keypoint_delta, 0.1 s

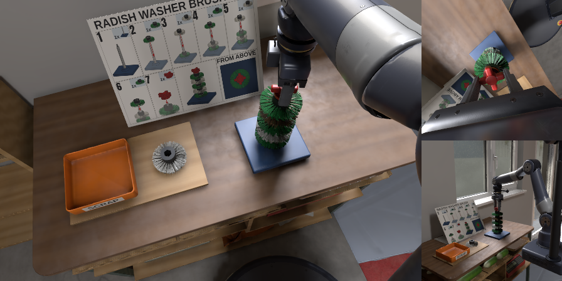R 122 481 369, 0 100 0, -11 0 -99, 53. Base. Camera 718, -6 88 46, 100 6 0

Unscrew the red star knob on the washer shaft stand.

R500501500498499487503499513 B500500500
